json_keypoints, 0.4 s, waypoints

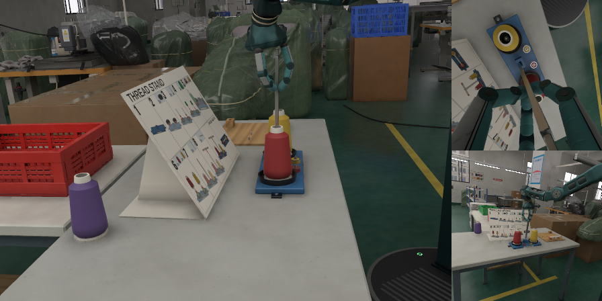R 586 -122 964, -12 10 -99, 3 99 10, 1, tips 0 -6 148, 12 7 152, -6 3 148. Base. Camera 1173 772 1145, -43 -85 -30, -89 46 -6
{"arm": {"points": [600.7, -134.5, 1082.5, 585.9, -132.3, 962.9, 586.4, -111.6, 965.1], "thumb": [0.0, -5.7, 147.5], "index": [12.1, 7.0, 152.3], "middle": [-5.6, 3.2, 147.9]}, "base": [0.0, 0.0, 0.000]}

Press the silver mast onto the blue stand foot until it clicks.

{"arm": {"points": [599.7, -133.4, 1084.4, 584.3, -154.6, 962.5, 586.1, -87.3, 969.3], "thumb": [0.0, 22.4, 123.8], "index": [-33.4, -19.3, 102.8], "middle": [31.1, -17.6, 108.2]}}
